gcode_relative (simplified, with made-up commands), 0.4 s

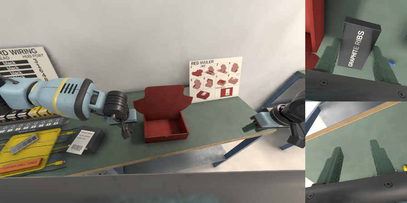R 336 -436 176, 20 1 -98, -1 100 1, 45. L 401 120 133, 26 3 -96, -11 99 0, 49. Base. Head -1 45. Camera 103 -2 588, 71 -2 -71, -2 -100 0

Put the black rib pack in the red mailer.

T2 G91 G1 X12.1 Y-112.6 Z-0.8 A-0.1 B0.3 C-0.9 S39.3
